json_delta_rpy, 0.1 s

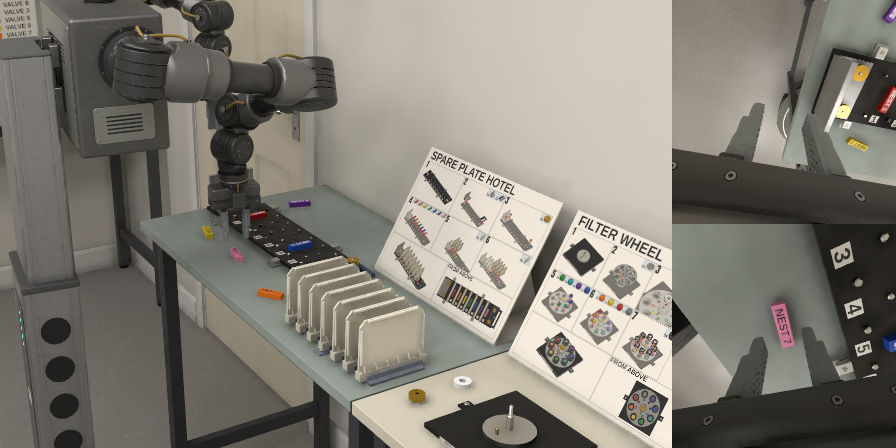R 314 -3 58, 0 0 -100, 100 -4 0, 36. L 395 392 197, 0 0 -100, 13 -99 0, 40. Base. Camera -341 -2093 947, 37 85 -37, 92 -40 0

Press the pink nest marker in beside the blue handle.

{"right": {"position": {"x": -0.1, "y": -0.3, "z": -9.3}}}
